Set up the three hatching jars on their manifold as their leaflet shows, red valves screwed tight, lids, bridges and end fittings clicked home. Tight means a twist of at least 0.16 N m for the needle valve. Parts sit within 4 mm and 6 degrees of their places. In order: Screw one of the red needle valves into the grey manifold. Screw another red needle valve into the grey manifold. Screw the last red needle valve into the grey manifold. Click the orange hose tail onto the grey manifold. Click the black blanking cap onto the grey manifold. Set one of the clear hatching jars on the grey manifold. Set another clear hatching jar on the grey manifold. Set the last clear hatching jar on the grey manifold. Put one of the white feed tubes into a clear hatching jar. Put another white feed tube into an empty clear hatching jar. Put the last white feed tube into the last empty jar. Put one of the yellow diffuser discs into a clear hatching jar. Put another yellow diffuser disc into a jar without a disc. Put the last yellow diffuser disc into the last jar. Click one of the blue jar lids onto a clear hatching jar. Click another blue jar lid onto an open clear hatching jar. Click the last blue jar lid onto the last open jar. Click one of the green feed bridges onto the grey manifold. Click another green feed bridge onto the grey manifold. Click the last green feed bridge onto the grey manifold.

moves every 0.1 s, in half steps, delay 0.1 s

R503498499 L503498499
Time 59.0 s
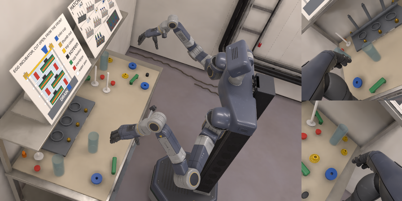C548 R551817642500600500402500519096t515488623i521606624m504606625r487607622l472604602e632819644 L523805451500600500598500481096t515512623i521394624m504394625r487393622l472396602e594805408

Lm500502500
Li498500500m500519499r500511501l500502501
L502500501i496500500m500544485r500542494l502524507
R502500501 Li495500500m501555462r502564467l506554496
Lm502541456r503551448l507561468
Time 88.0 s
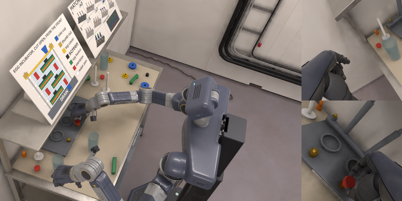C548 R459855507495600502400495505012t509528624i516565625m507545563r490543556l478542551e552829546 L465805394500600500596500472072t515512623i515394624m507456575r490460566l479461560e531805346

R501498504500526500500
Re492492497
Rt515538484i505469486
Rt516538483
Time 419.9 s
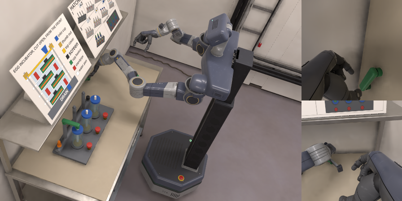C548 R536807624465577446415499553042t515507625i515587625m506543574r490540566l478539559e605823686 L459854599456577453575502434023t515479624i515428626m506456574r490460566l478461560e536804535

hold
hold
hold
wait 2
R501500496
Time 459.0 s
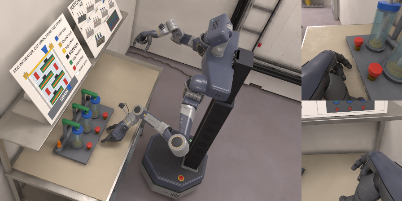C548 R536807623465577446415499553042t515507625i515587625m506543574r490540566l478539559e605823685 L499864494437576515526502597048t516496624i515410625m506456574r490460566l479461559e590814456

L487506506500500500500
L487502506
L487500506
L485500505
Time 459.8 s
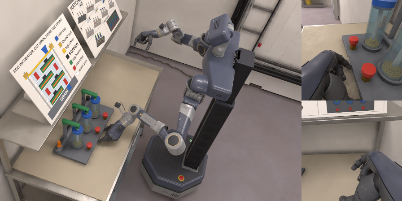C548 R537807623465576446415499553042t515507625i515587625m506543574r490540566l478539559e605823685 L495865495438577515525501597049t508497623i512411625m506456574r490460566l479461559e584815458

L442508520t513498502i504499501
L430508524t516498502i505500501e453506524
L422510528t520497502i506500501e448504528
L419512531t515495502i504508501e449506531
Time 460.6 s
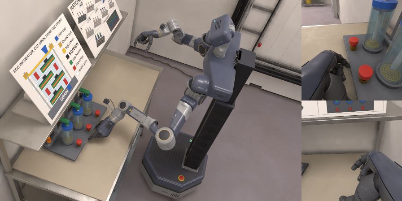C548 R537807623465577446415498553042t515507625i515587625m506543574r490540566l478539559e605823685 L479864499439578515524500597049t501496623i512408625m506456572r490460564l479461558e571815465

L451512525t512476497i505525496m500500497r500500497
L456506527t507502501i502506500m500500497l500500498
L460504528t506514503i502498501m501500497r500500497l500500498e474498520
L463504527t506518503i501494501m501500497l500500498e477496517
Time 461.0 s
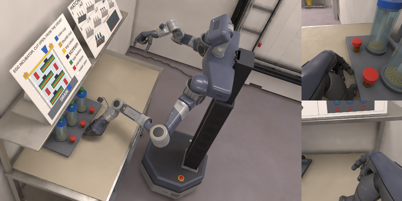C548 R537807622465577446415498553042t515507625i515587625m506543574r490540566l478539559e605823685 L472866501439578513523502597009t509467621i514429624m506456568r490460561l479460555e565816470

L468506525t506521503i501491501m500500497r500499497l500499498
L473504522t506523504i501489501m500499498
L476504519t507522503i501488501r499498499
Li501488501m500500501r499499501l500500501
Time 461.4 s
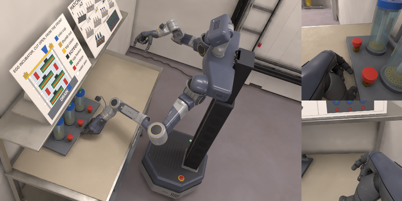C548 R537807623465576446415498553042t515507625i515587625m506543574r490540566l478539559e605823685 L469866502438578513523503597015t508471621i514427625m506456565r491459558l479459552e563815471

Lt507522503i501487501m500500503r500500503l500501502
Lt507522503m500500504r500501503l500501503
Li501486501m500500504r500501503l501501503
L481506517t507523503
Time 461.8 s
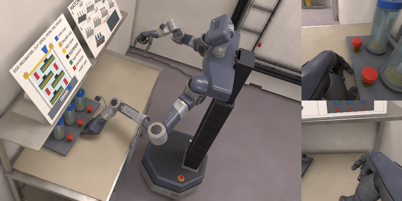C548 R537807623465576446415498553042t515507625i515587625m506543574r490540566l478539559e605823685 L469865502438578513523502597016t507471621i514426624m507456567r490459560l478460554e563815471

L499504510t507524503i501484501m500500503r500500502l500500502
L520504505t506527503i501483501m500500504r500500502l500500502
L542496500t507527503i501491500m500500504r500501503l500500503e530498477
L557484495t505524501r500501503l500500502e536492470
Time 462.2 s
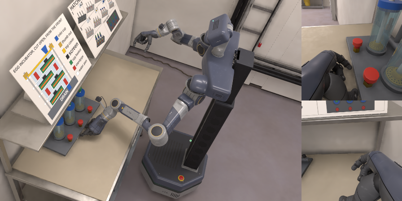C548 R536807623465577446415499553042t515507625i515587625m506543574r490540566l478539559e605823685 L470866502438577514525502597031t511479623i515411626m507456571r490459563l479460557e565816469

L566468483i500497500r500500502l500500502e544486465
L567458479t501503500e546484467
L560448481t500499500r500500501e543476469
L552438485e537472473
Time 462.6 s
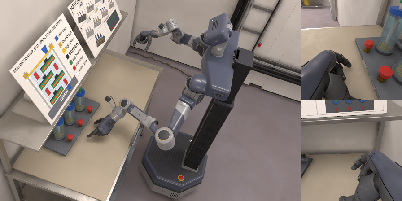C548 R536807623465576446415499553042t515507625i515587625m506543574r490540566l478539559e605823686 L483860500438577515526502597057t515503624i515405626m507456574r490460565l478461559e575813462

L550430486e537466473
L552428485e538462475
L545426480e537458479
L534424476
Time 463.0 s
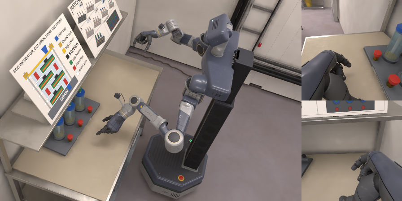C548 R536807623465577446415499553042t515507625i515587625m506543574r490540566l478539559e605823685 L494846496438577515525502597056t515501624i515405626m507456574r490460566l478461560e584806456

L528424474
L526424473e537464486
L523438478e529466491
L516456485e522474493
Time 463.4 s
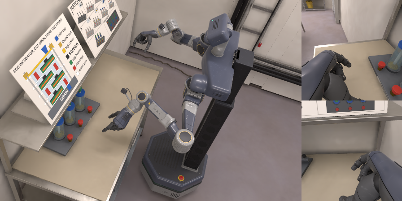C548 R536807623465577446415499553042t515507625i515587625m506543574r490540566l478539559e605823685 L501829490438577515525502597056t515501624i515405626m507456574r490460566l478461560e592798452

L509478493
hold
L502498501
hold
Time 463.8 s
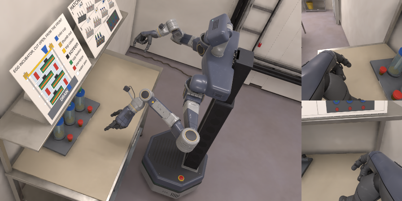C548 R536807623465577446415499553042t515507625i515587625m506543574r490540566l478539559e605823685 L503824488438577515525502597056t515501624i515405626m507456574r490460566l478461560e596794452

hold
hold
hold
hold
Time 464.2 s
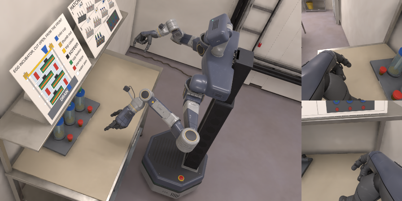C548 R536807623465577446415499553042t515507625i515587625m506543574r490540566l478539559e605823685 L503824488438577515525502597056t515501624i515405626m507456574r490460566l478461560e596794452

hold
hold
hold
hold
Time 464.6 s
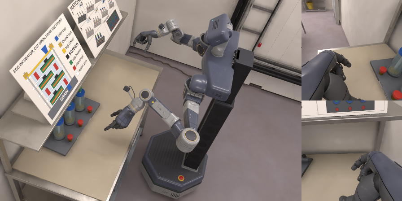C548 R536807623465577446415499553042t515507625i515587625m506543574r490540566l478539559e605823685 L503824488438577515525502597056t515501624i515405626m507456574r490460566l478461560e596794452

done
